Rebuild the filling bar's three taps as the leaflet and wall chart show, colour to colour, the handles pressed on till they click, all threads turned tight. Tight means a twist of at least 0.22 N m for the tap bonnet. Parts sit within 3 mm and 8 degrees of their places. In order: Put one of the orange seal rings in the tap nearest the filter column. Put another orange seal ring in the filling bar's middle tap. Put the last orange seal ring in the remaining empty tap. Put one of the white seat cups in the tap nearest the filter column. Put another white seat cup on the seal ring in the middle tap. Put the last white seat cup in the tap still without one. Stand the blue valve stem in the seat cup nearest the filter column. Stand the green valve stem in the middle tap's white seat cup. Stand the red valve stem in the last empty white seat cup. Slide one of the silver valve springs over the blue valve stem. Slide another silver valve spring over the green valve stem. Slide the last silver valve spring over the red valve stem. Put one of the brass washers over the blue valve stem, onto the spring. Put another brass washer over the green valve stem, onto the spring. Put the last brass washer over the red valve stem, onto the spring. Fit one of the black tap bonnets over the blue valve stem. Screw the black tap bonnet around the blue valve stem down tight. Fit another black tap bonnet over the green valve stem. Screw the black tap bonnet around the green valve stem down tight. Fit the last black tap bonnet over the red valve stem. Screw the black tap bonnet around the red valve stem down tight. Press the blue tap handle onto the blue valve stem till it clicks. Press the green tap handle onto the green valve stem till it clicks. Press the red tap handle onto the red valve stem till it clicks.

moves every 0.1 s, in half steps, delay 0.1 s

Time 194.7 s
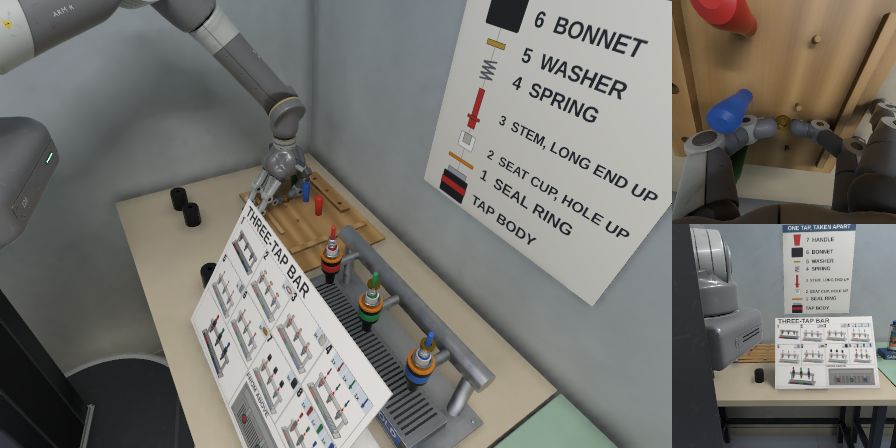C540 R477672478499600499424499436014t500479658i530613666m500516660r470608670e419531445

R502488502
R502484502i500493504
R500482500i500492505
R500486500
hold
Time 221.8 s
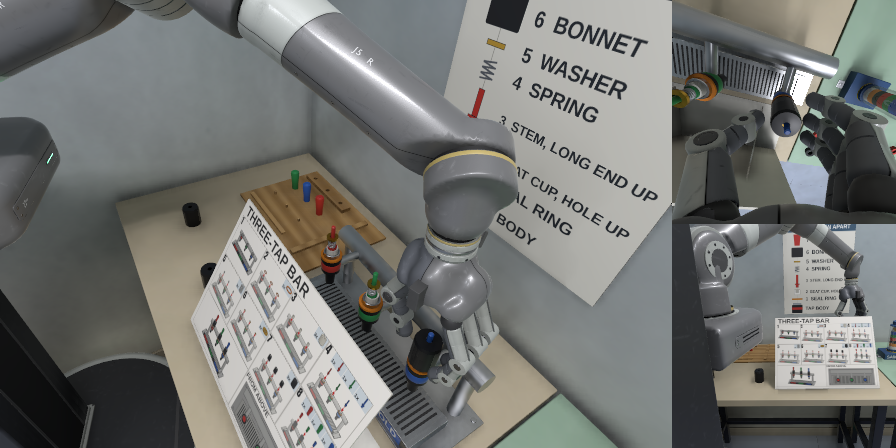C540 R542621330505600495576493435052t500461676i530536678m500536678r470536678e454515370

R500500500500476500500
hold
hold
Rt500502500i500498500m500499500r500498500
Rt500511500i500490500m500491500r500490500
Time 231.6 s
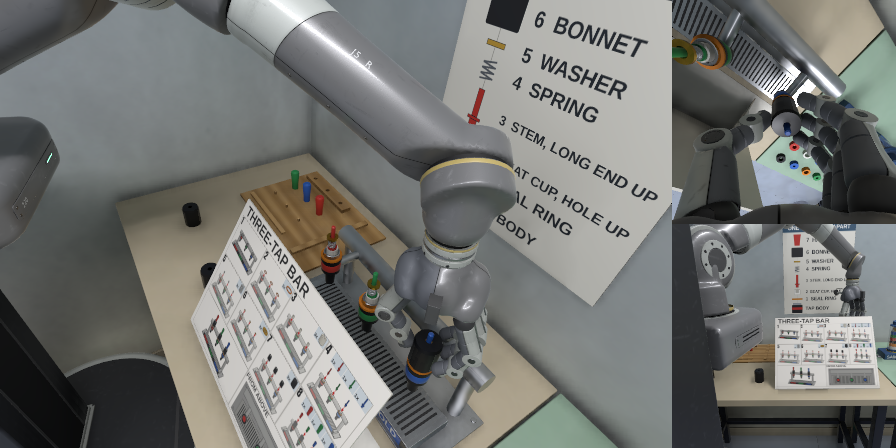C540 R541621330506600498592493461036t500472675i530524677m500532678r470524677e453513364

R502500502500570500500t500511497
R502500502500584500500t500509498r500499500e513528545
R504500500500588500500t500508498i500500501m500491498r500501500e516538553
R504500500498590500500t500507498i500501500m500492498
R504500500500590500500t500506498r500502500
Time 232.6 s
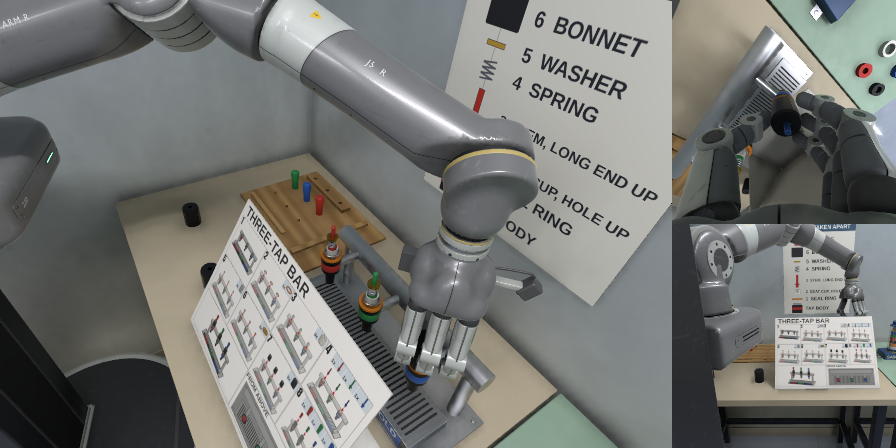C540 R542621330498600494459493409037t500472676i530524677m500531678r470524677e457524375

R502500496500588500500t500505499
R500500496500588500500
R500500496500590500500r500501500
R500500496500592500500i500501500m500493499
R500500496500594500500t500505499
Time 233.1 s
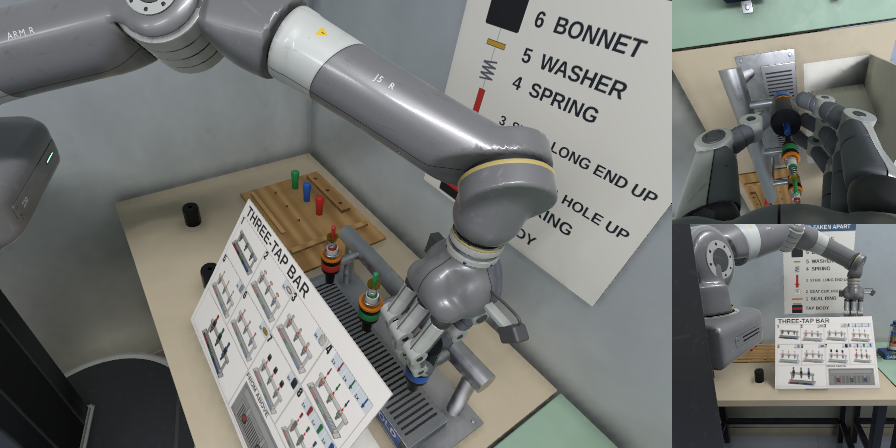C540 R543621330494600498404494472037t500471676i530524677m500531678r470525677e459529372

R500500496502596500500m500494499
R498500496502596500500
R498500498500598502500t500504498
R498500498500602502500
R496500498500604500500
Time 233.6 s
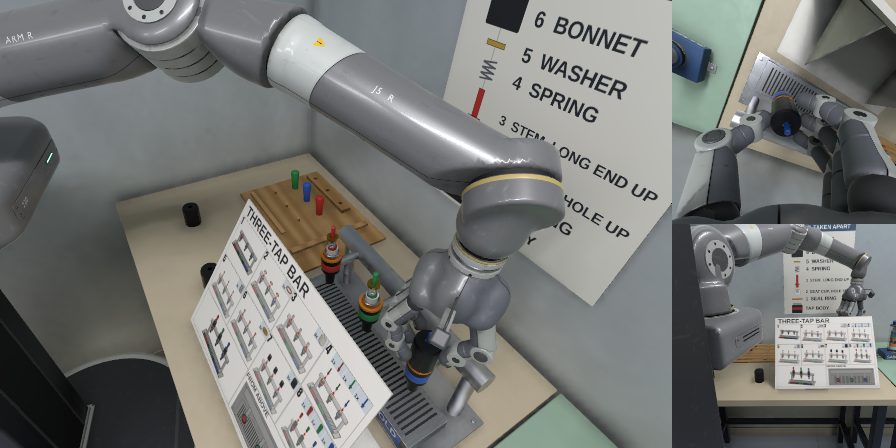C540 R543621329494600504421493561037t500471676i530525678m500531679r470525677e460531369

R496500498500606500500t500505499m500493498
R496500500500606500500t500507498i500499500m500492498r500498500
R496500500500606500500t500508498i500498500
R496500500500606500500m500492498
R496500502500606500500
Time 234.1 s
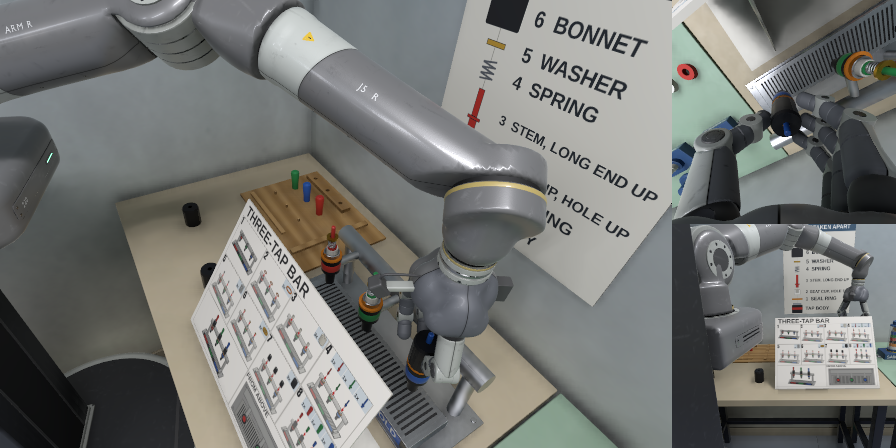C540 R542621329501600507512493599036t500472676i530524678m500531679r470524677e459528373

R498500502500600500500
R498498502500588500500t500505499m500493499
R498498502500556500500t500502500m500497500
R500500502500520500500t500499500i500501500m500501500r500501500
R500500500t500498500i500502500m500502500r500502500
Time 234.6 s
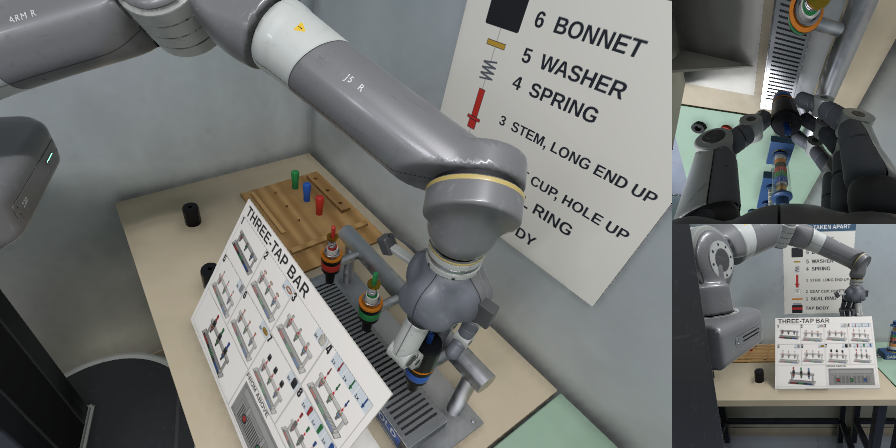C540 R541621329505600504576493564037t500471676i530523677m500532679r470523677e458526378

Rt500497500i500504500m500503500r500504500
Rt500496500i500505500m500504500r500505500
Rt500492499i500511500m500507499r500510500
Rt500493499m500503499r500509500
Rt500495500m500500499r500507501
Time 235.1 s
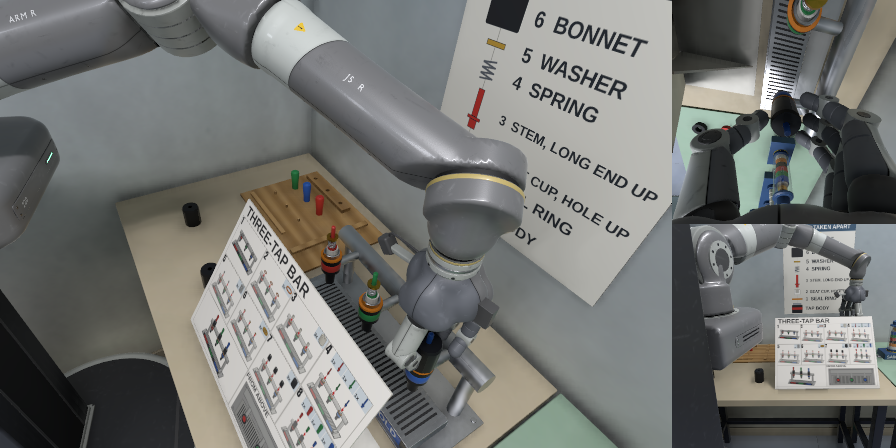C540 R541621329505600504576493564049t500465676i530531678m500538679r470531677e458526378

Ri500504501
R500500500500498500500
R500500500500474500500t500499500i500501500r500501500
R502500500500444500500
R502500498500418500500
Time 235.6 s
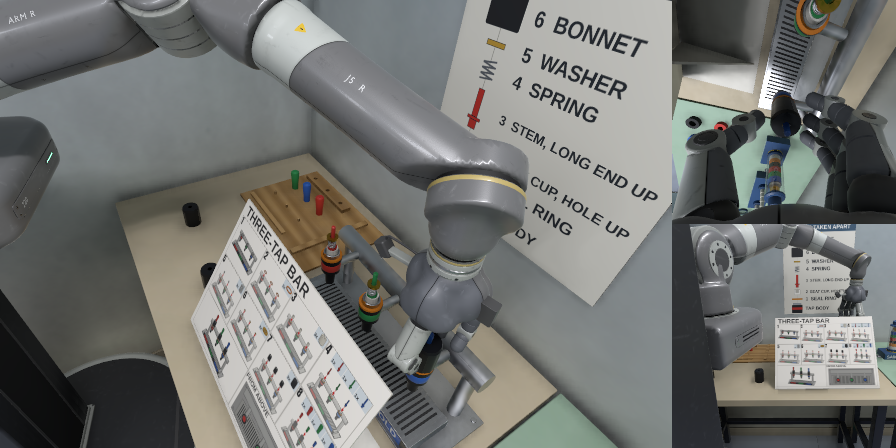C540 R541621329505600505566493575052t500462676i530536678m500537678r470536678e458526378

R502500498500402500500
R502500498500398500500
R504500500500396500500
R504498500500396500500
R502500502500396500500
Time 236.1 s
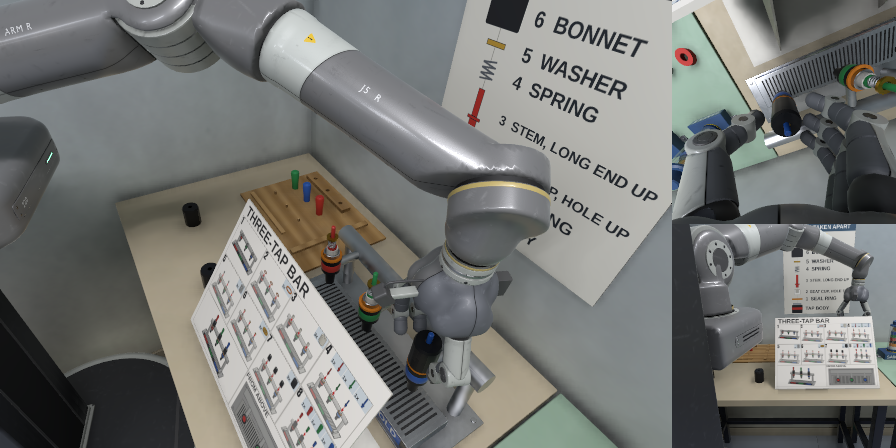C540 R542621329499600507477493597053t500461676i530536678m500537678r470536678e459529372

R502500502500396500500
R502500504500396500500
R502500504500396500500
R500500502500400500500e498494496
R500500502500402500500
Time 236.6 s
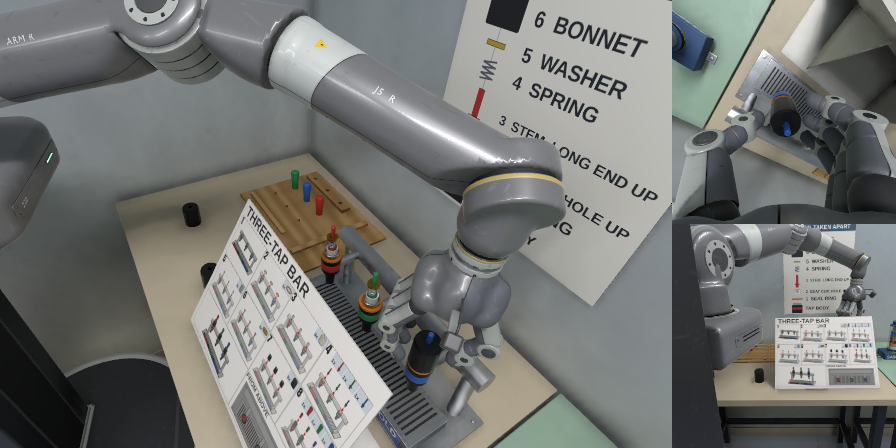C540 R543622329493600502405493532053t500461676i530536678m500537678r470536678e460531369

R500498502500404500500
R500498504500406500500
R498500504500408498500
R498500502500410498500
R498498502500412500500
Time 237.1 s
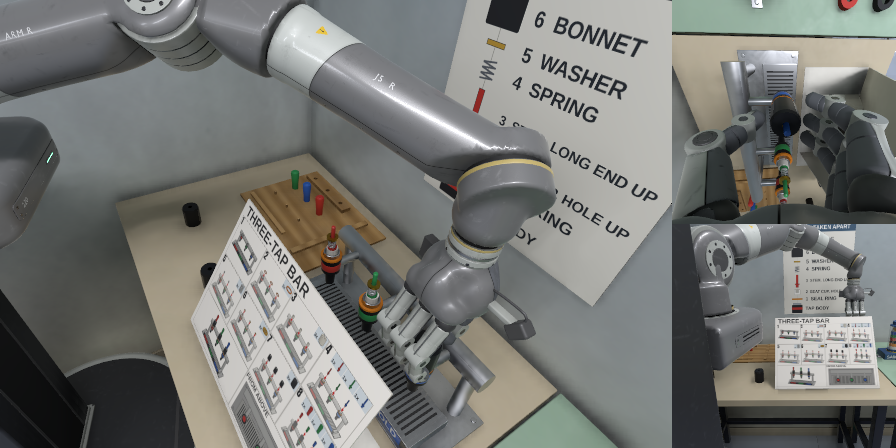C540 R543622330495600496417493444053t500461676i530536678m500537678r470536678e459529371

R498498502500412500500
R498502502500412500500
R498500502500412500500
R496498500500414500500e490474499
R496500500500414500500
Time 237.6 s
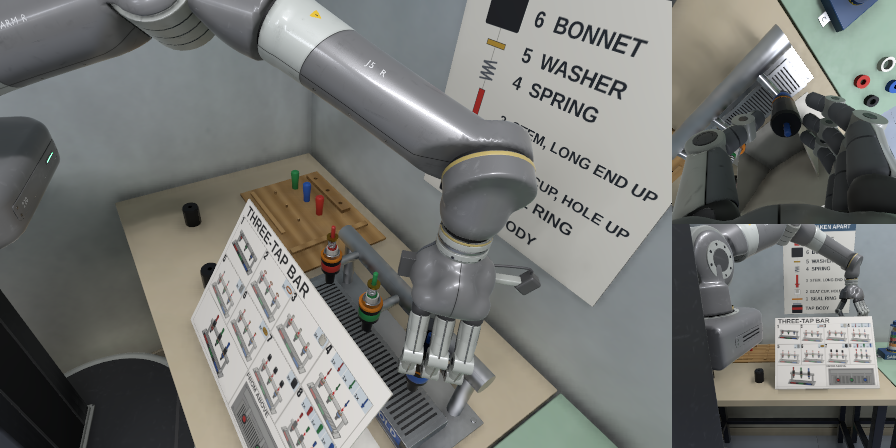C540 R542621330499600493488493401053t500461676i530536678m500537678r470536678e457524374

R498498498500412500500
R498500498500412500500e488470475
R496500500500410500500
R496498496500410500500
R498498498500416500500
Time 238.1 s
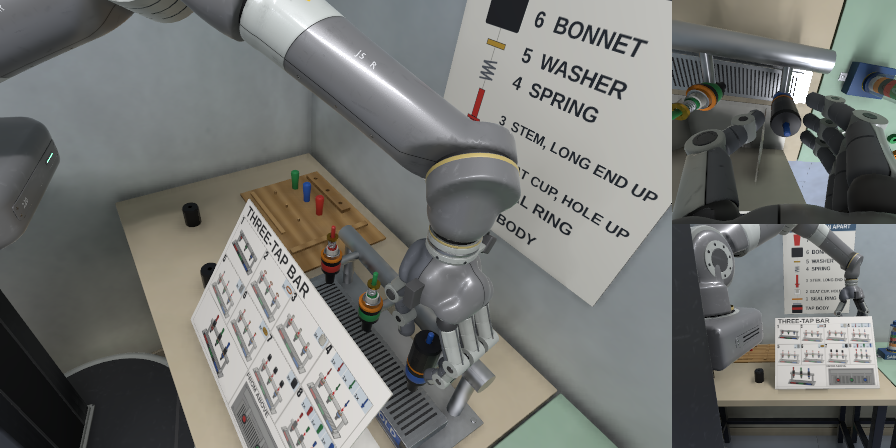C540 R541622330504600495568493427053t500461676i530536678m500537678r470536678e454516370

R500498500500442500500
R500500498500476500500
hold
R500500502
hold
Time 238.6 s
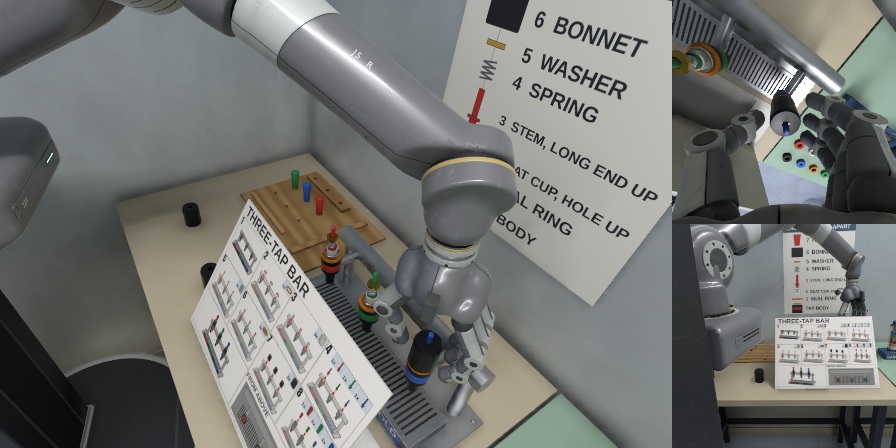C540 R542621330506600497589493454053t500461676i530536678m500537678r470536678e453514367

hold
Rt500506500i500495500m500494500r500494500
Rt500512500i500488500m500488500r500488500
Rt500512500m500488500r500488500
Rt500512500i500489500m500493500r500489500
Rt500501499i500502500m500499499r500501500
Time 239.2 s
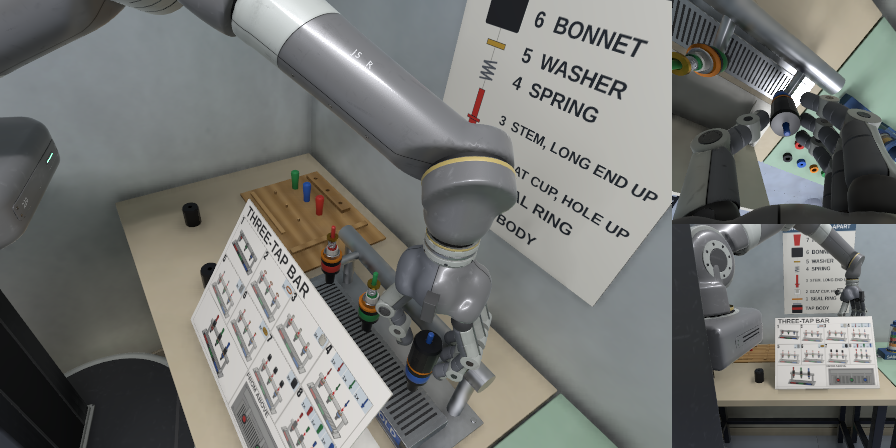C540 R542621330506600497589493454038t500469676i530527678m500530679r470527678e453514367

Rt500509496i500500498m500494497r500499498
Rt500517493i500496497m500488496r500496497
Rt500519492i500493497m500487496r500493497
R500498500500510500500t500520493i500492498m500484496r500492498
R502498500500540500500m500482496
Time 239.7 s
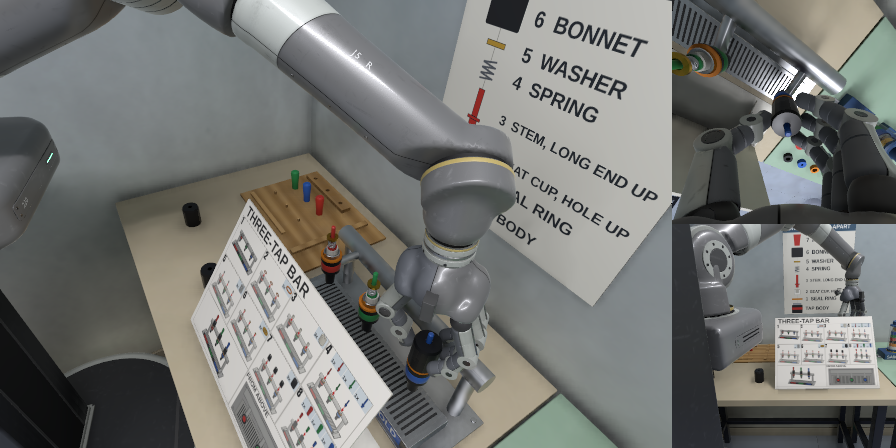C540 R541622330506600497589493454035t500473675i530522675m500532678r470521676e453514367

R504498500500566500500i500496500
R504498500500582500500i500497500m500480496r500497500e510526533
R504498498500588500500t500519493m500480495
R504498498500590500500i500498500m500479495r500498500
R504498496500592500500
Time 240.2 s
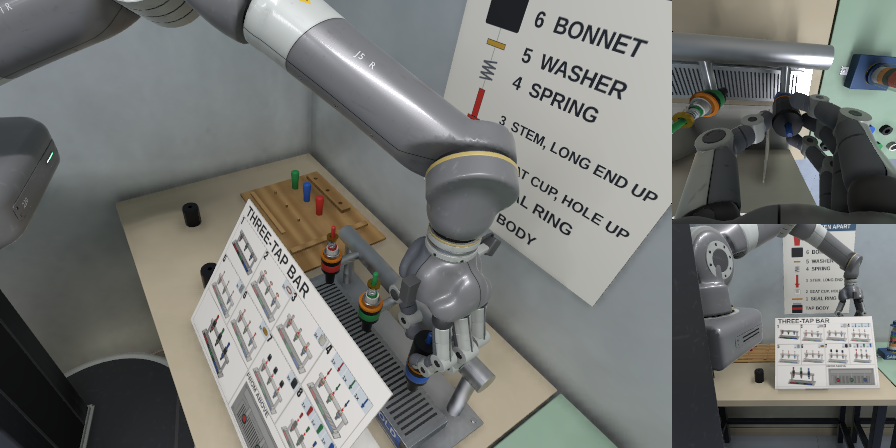C540 R542622331503600494546493412035t500474675i530515675m500532678r470515675e455518373

R504498496500592500500
R504498496500590500500
R502500496500590500500
R502498494500590500500
R500498494500590500500
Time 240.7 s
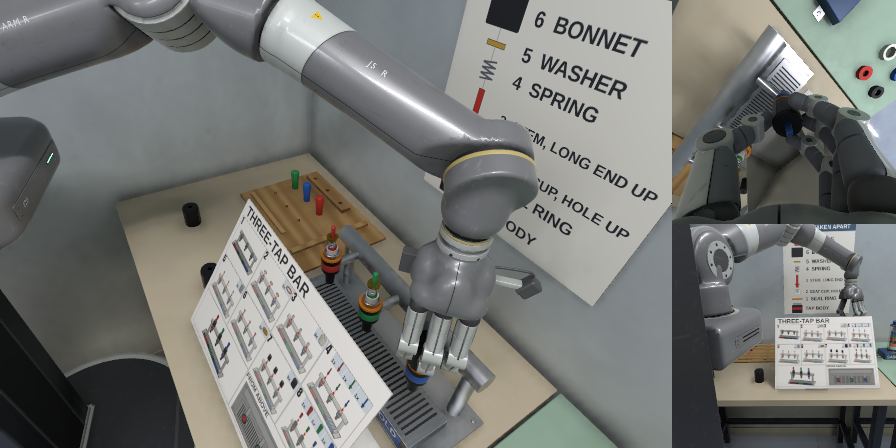C540 R542622331497600493462493408035t500474675i530514675m500532679r470514675e458525374

R500498494500592500500
R498498494502592500500
R498498494502590500500
R498500494500592500500
R496500494500594500500
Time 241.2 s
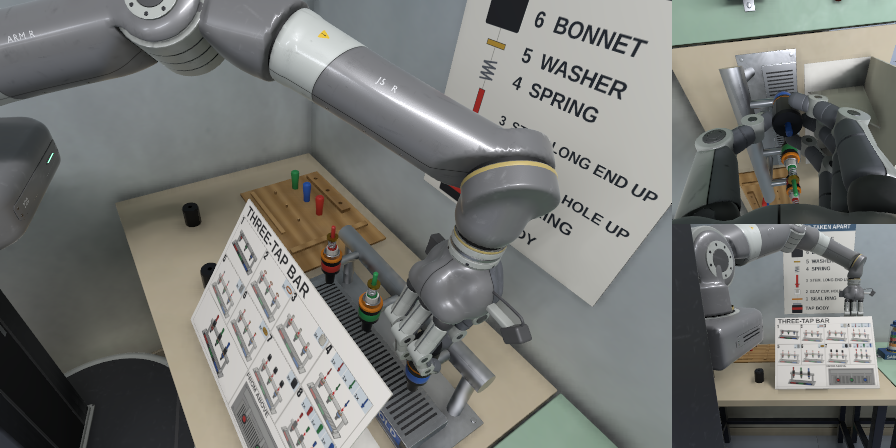C540 R543622330493600498405493469035t500474675i530514675m500532679r470514675e460530370

R496498496500596500500
R496498496500598500500
R494498498500600500500
R494498498500602500500
R494498498500604498500
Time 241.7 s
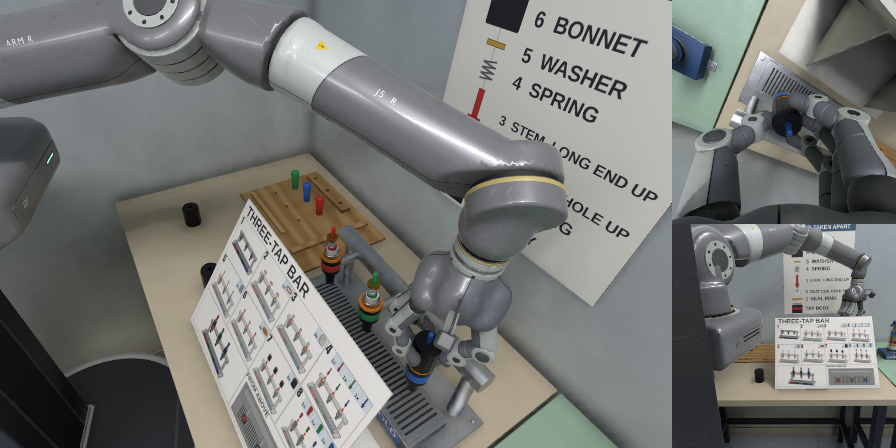C540 R543622329494600504419493558035t500474675i530514675m500532679r470514675e460531368

R494498500500606498500
R494498502500608500500
R496500502500610500500
R496500504500610500500
R494498506500610500500t500519494i500499500m500477494r500499500
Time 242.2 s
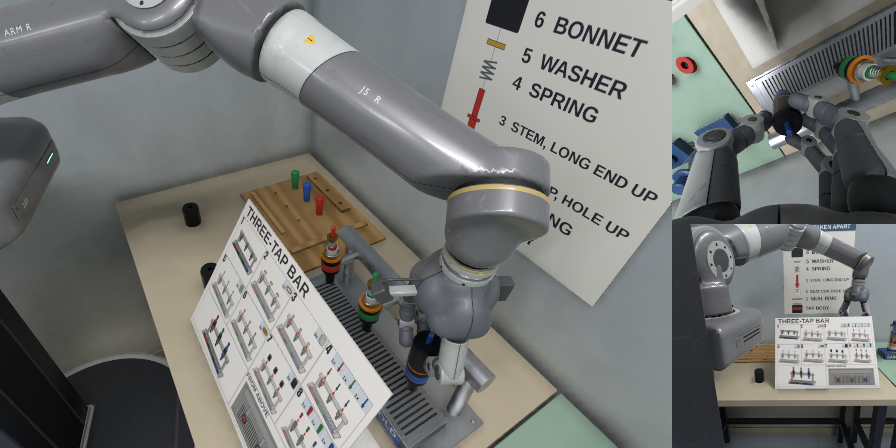C540 R542622328501600507506493600035t500475675i530514675m500533679r470514675e459528372

R498498506500604500500
R499498508500594500500
R500500506500566500500t500517494m500476493
R502500506500530500500t500516494i500503501r500501500
R504500504500510500500t500515495m500477493
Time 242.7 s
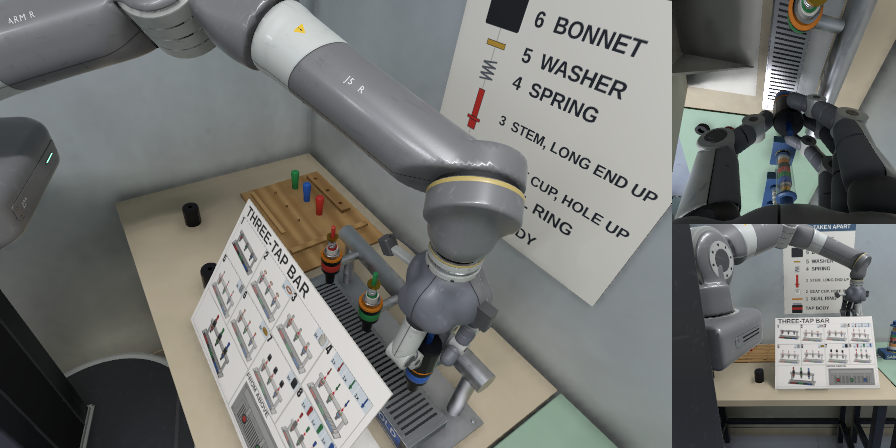C540 R541622329505600504580494560035t500475675i530512674m500533679r470513675e458527378

Rt500514496i500503501r500502501
Rt500513496m500481495
Rt500506498i500501500m500490498
R502500504t500500499i500499499m500501500r500499499
Rt500499499i500500499m500502500r500501499
Rt500498500i500502500m500503500r500503500
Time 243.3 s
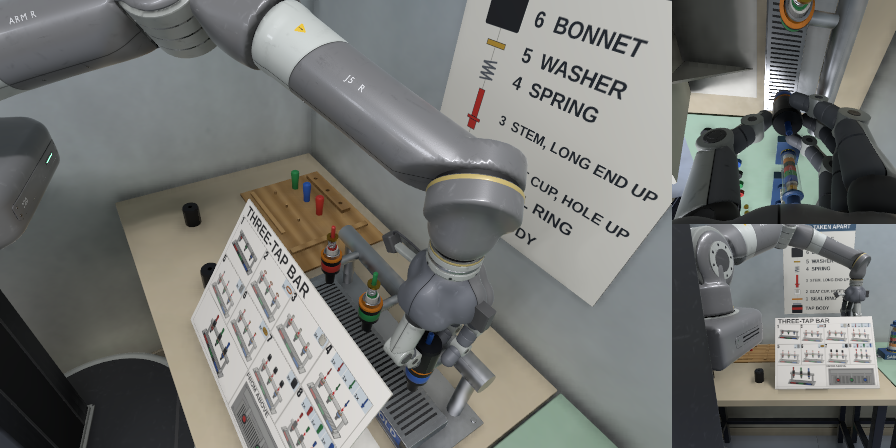C540 R541622329505600503582494557038t500473675i530515675m500534680r470514675e458527378

Rt500497500i500504501m500504500r500505501
Rt500492500i500514502m500507499r500514502
Rt500488500i500517502r500517502
Ri500516502m500501499r500516502
Rt500495500m500497499
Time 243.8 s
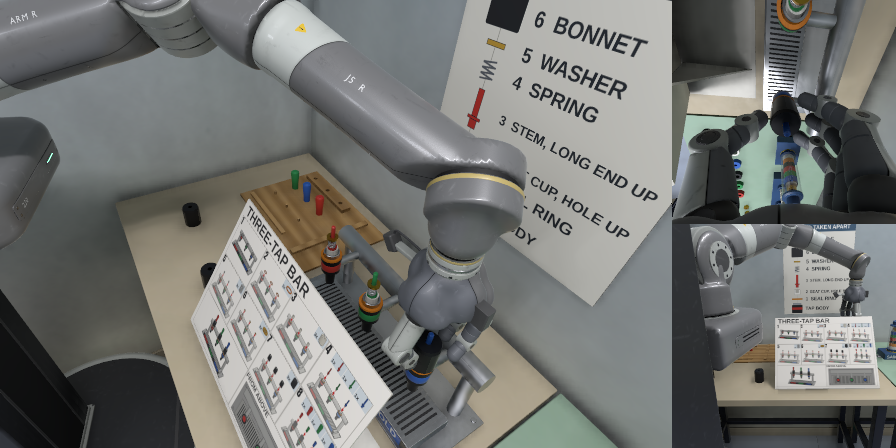C540 R542622329505600504582494556054t500464675i530529676m500541679r470529677e458527378

Rt500499500i500505501r500505501
Ri500503501
hold
Rm500499500r500501500
hold
Rt500499500i500502500m500501500r500502500
R500488500r500503500
R500470500i500502500
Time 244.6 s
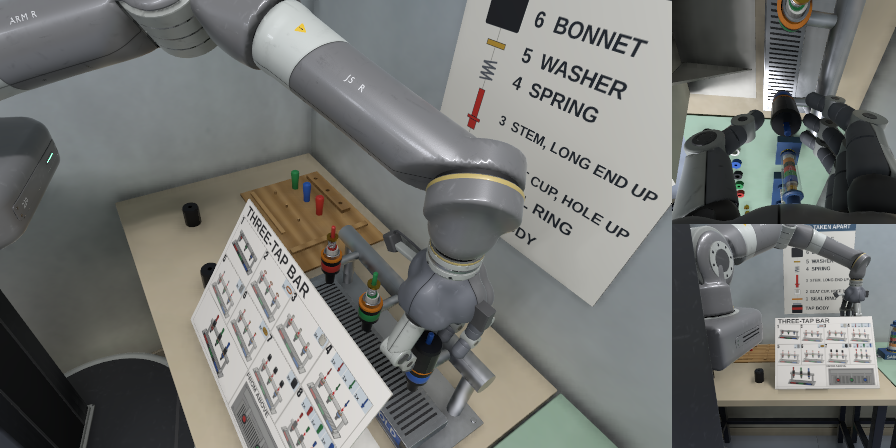C540 R541621329505600504582494556054t500461675i530537678m500537678r470537678e458527378

R500456500
R498450500
R496446506500496500500
R493444513500492500500
R480450535500486500500
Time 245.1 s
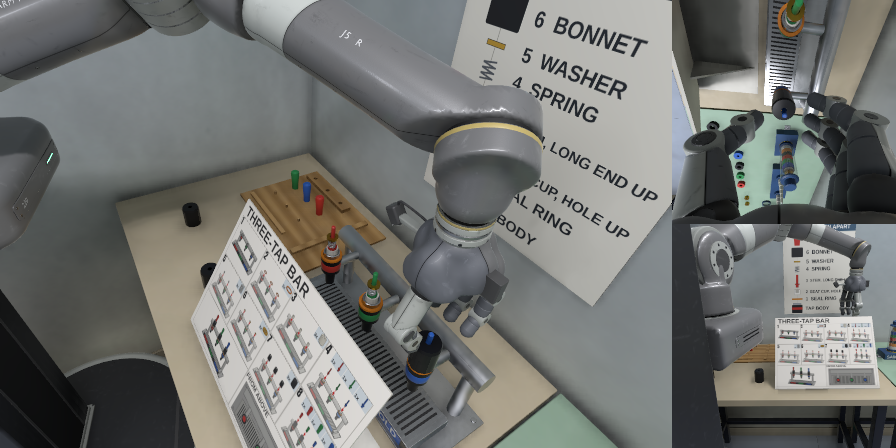C540 R541608330506600504581493558055t500460675i530538678m500538678r470539678e455520379

R460462565498480500500
R450478588498472502500
R444492594498468502500
R440504590498464502500
R438508590496462502500
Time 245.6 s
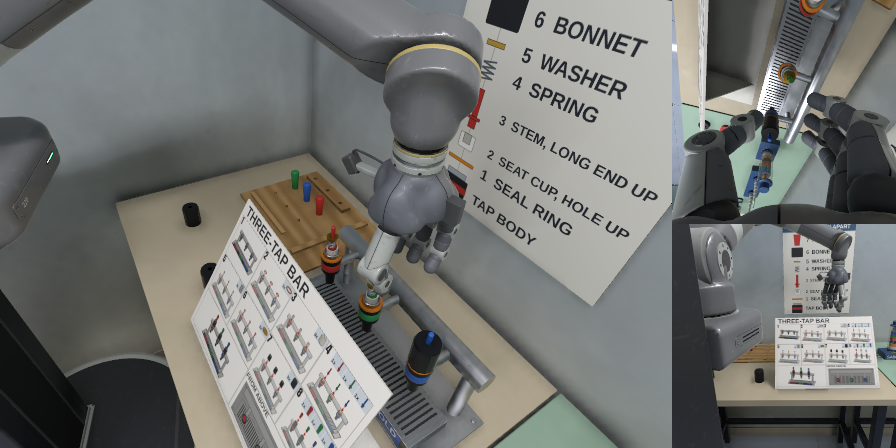C540 R529602350505600504565494576055t500460675i530538678m500538678r470539678e445508395

R438512590496458502500
R436516591498456502500
R436518585498454502500
R434518583498454502500
R431520581498452504500
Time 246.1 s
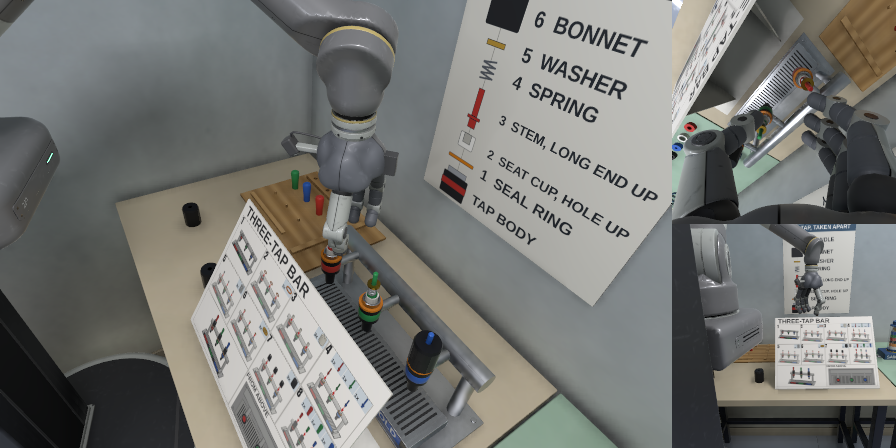C540 R511606375503600503528496596055t500460675i530538678m500538678r470539678e429499412

R431524581498450504500
R431526579498448502500e444474526
R427526577498448502500
R425526575500448502500
R427528575500448502500
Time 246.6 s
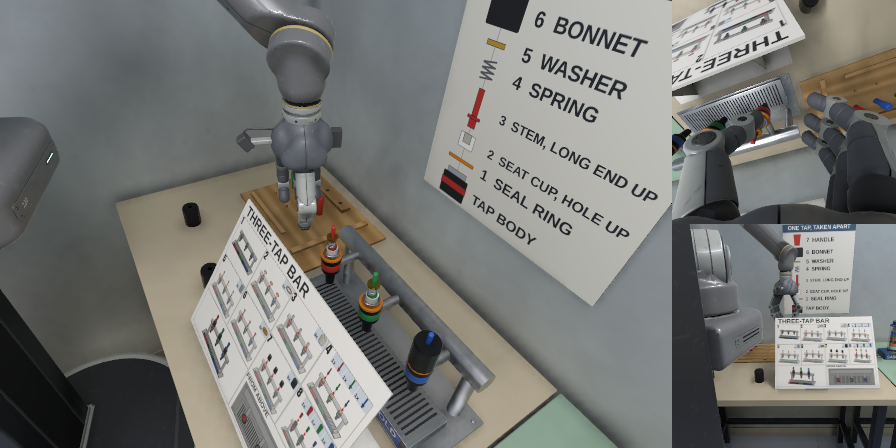C540 R491613397501600502478498598055t500460675i530538678m500538678r470539678e413492421

R427530573500448504500
R423532571500448504500
R423532569500450502500
R420532568500450502500
R418534564500450504500
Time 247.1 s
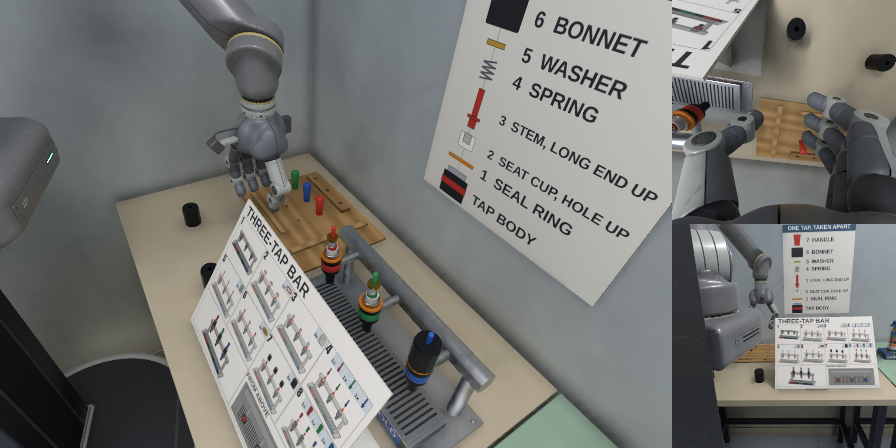C540 R470621417498600501434498575055t500460675i530538678m500538678r470539678e399487426

R420534564500452504500
R420536562502454502500
R418538560502456502500
R416538558502458502500
R416540556502460502500
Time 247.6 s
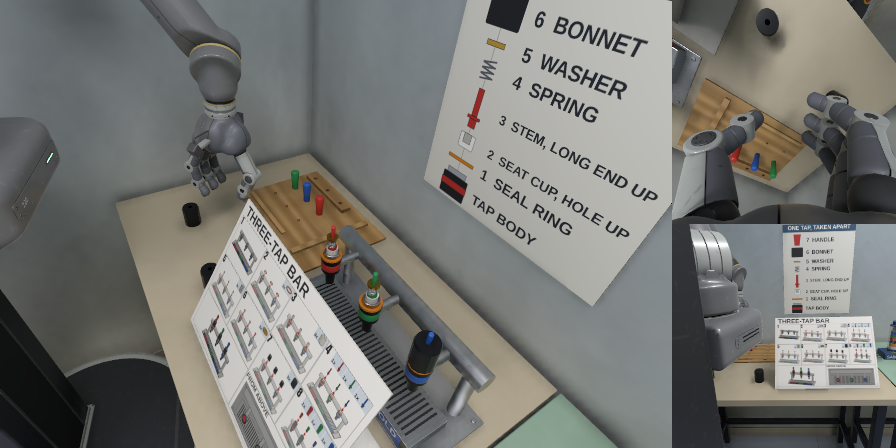C540 R447632434496600500408496538055t500460675i530538678m500538678r470539678e388486430

R416544554502462504500
R417546552502464504500
R423548547502470502500
R429552541502474502500
R448548530502480502500
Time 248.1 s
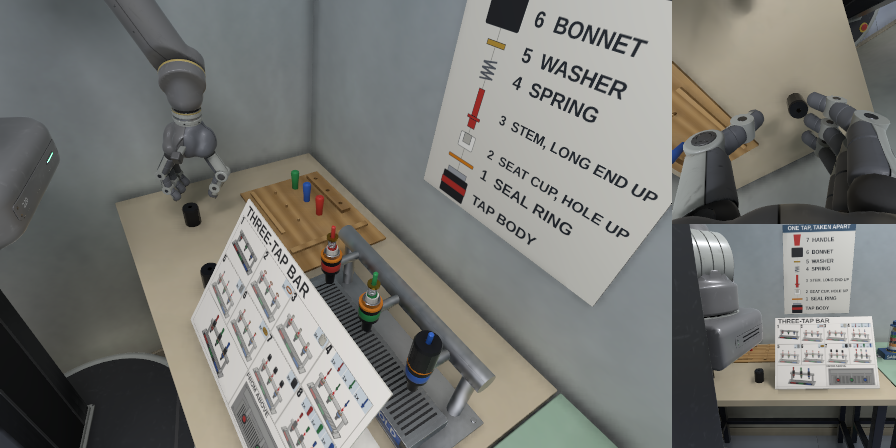C540 R424645449494600499400494505055t500460675i530538678m500538678r470539678e381490435

R471536518502488500500
R488520507
R496508500
hold
hold
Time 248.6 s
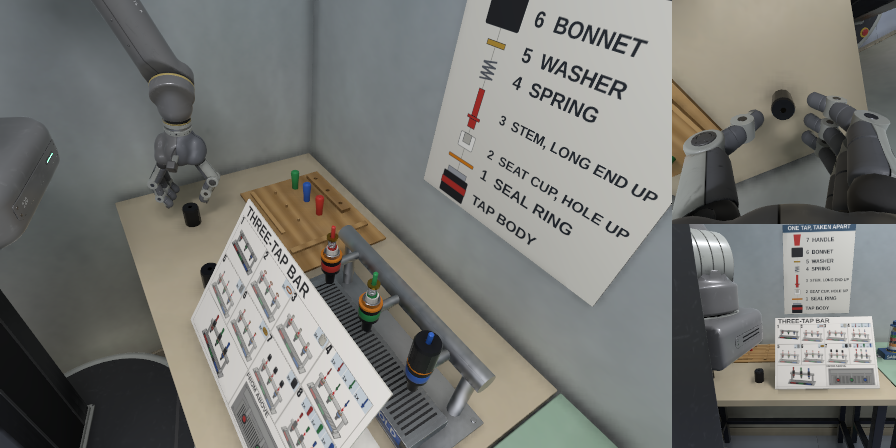C540 R418652452494600499400494497055t500460675i530538678m500538678r470539678e380494440

hold
R500516500500500502500
R500534502
R502540502
R500538500
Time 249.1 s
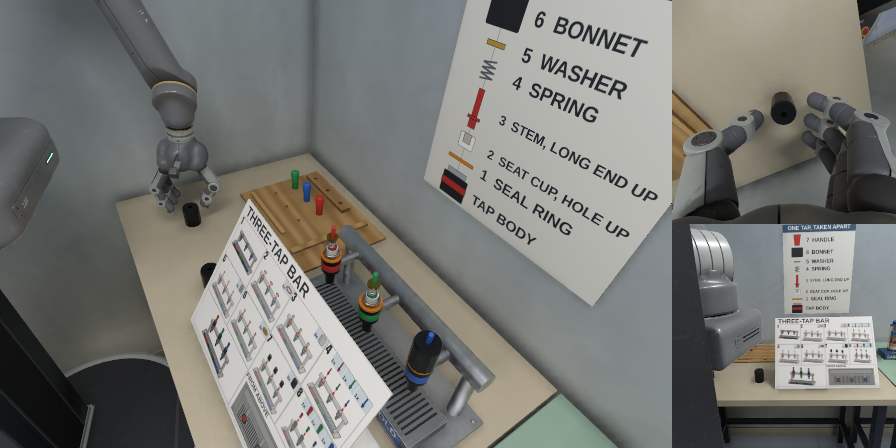C540 R418657452493600499400493497055t500460675i530538678m500538678r470539678e383497442

R500530500502500500500
R500522500
hold
R500502500
hold
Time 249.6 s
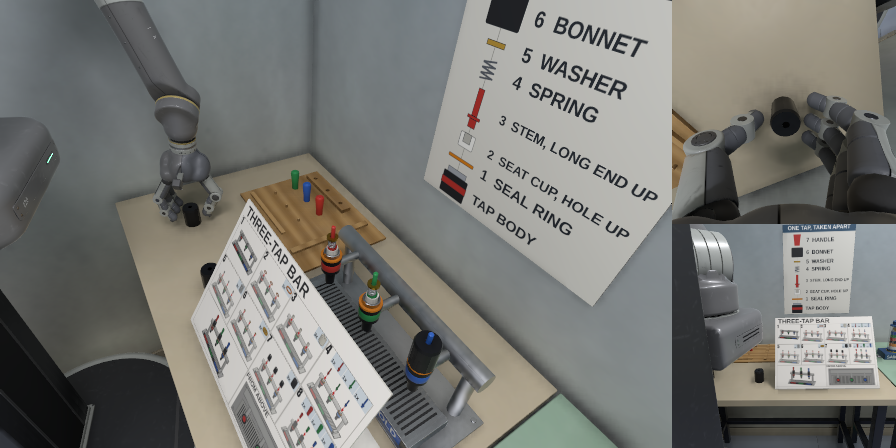C540 R418663452493600500400493497055t500460675i530538678m500538678r470539678e388502444

Rt500504500i500496500m500496500r500496500
Rt500511500i500488500m500488500r500488500
Rt500511500i500488500
Rt500501500i500499500m500499500r500499500
Rt500505499i500499499m500499499r500499499
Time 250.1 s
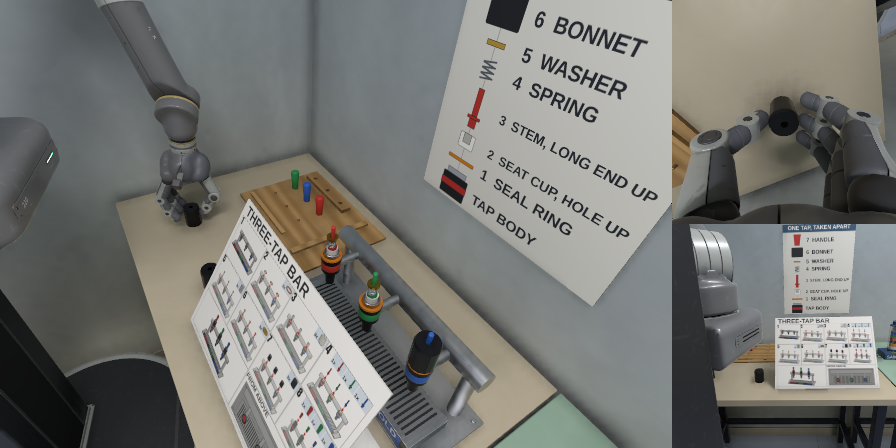C540 R418663452493600500400493497038t500468676i530528678m500529678r470529678e388502444

Rt500509498i500497499m500495499r500497499
Rt500514496i500492498m500492498r500493498
Ri500494499r500494499
Rt500511497i500495499m500489497r500495499
Rt500509498m500487497r500497500
hold
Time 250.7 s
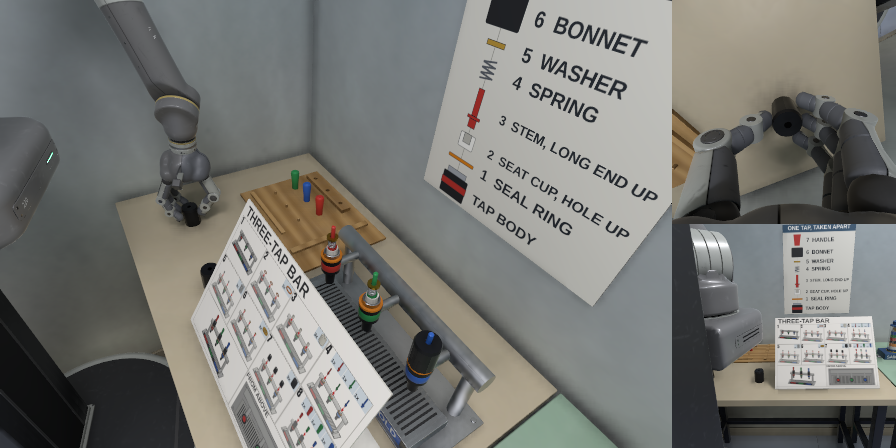C540 R419663452493600500400493497036t500473674i530523676m500532678r470524676e388502444

R500496500t500509498i500498500m500486497
R500482500500498500500r500499500
R504462498500494500500
R514440493500484500500t500507498m500488498
R527424486502476500500t500506498i500501500m500489498r500501500
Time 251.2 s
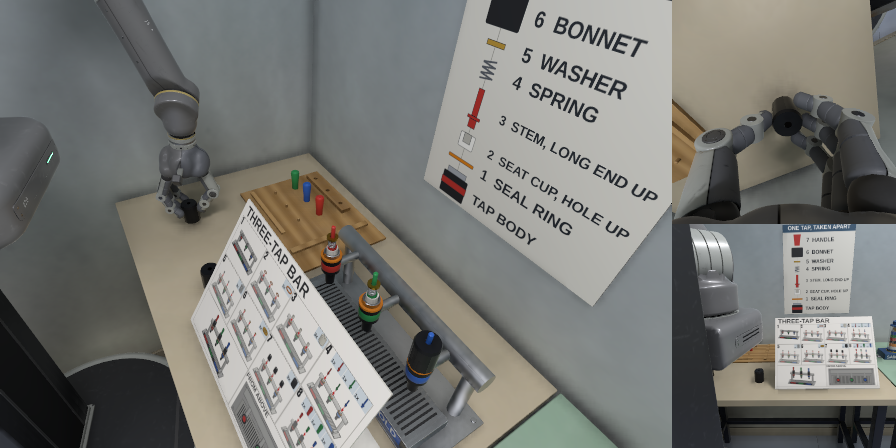C540 R419659452493600500400493495036t500473675i530521676m500532678r470522676e386499442

R547420479502468498500t500505499i500502501r500501501
R560422472502460498500t500504499m500489498r500502501
R570428467500456498500m500488498
R576434463500452498500t500504499i500501500m500490498
R577440459502448498500t500504499i500501500m500491498
